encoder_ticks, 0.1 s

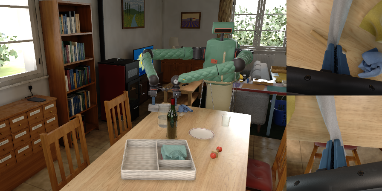R joints 94 55 -110 90 92 -72 -75, 840 -427 129, 0 0 -100, 94 34 0, 3. L joints 91 0 -107 77 94 -73 6, 777 -252 128, 0 0 -100, -94 -34 0, 3. Torso joints 704. Base. Camera 2655 320 811, -87 -40 -30, -42 91 0
3112,2668,798,3068,3092,1223,1193,3,3084,2051,830,2924,3122,1213,2114,3,704,0,0,2048

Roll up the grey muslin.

3098,2662,799,3059,3087,1234,1192,2,3072,2049,826,2915,3113,1219,2110,1,704,0,0,2048
